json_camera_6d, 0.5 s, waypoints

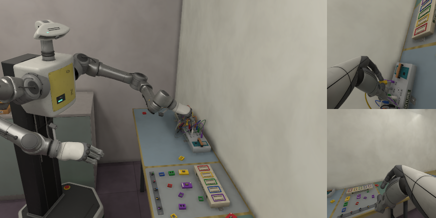R -254 184 1037, 53 43 73, 83 -11 -54, 8, tips 17 33 122, 19 68 124, 7 46 80, -11 44 71. L 144 81 1603, 28 63 72, -93 -2 38, 0, tips 18 -40 122, 20 -61 123, 7 -49 67, -11 -47 60. Base. Camera 901, 5 -90 -42
{"right": {"position": [-0.254, 0.184, 1.037], "rotation": [0.152, -0.894, 0.421, 0.833, -0.113, -0.542], "gripper": 0.008, "thumb": [0.017, 0.033, 0.122], "index": [0.019, 0.068, 0.124], "middle": [0.007, 0.046, 0.080], "ring": [-0.011, 0.044, 0.071]}, "left": {"position": [0.144, 0.081, 1.603], "rotation": [-0.254, 0.775, -0.579, -0.926, -0.023, 0.376], "gripper": 0.000, "thumb": [0.018, -0.040, 0.122], "index": [0.020, -0.061, 0.123], "middle": [0.007, -0.049, 0.067], "ring": [-0.011, -0.047, 0.060]}, "base": [0.000, 0.000, 0.000]}

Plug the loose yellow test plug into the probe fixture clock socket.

{"right": {"position": [-0.254, 0.184, 1.037], "rotation": [0.152, -0.894, 0.421, 0.833, -0.113, -0.542], "gripper": 0.008, "thumb": [0.017, 0.033, 0.123], "index": [0.019, 0.068, 0.124], "middle": [0.007, 0.047, 0.080], "ring": [-0.011, 0.044, 0.071]}, "left": {"position": [0.193, 0.107, 1.660], "rotation": [-0.333, 0.925, -0.181, -0.839, -0.203, 0.504], "gripper": 0.000, "thumb": [0.020, -0.061, 0.112], "index": [0.023, -0.041, 0.111], "middle": [0.007, -0.049, 0.067], "ring": [-0.011, -0.046, 0.060]}, "base": [0.000, 0.000, 0.000]}
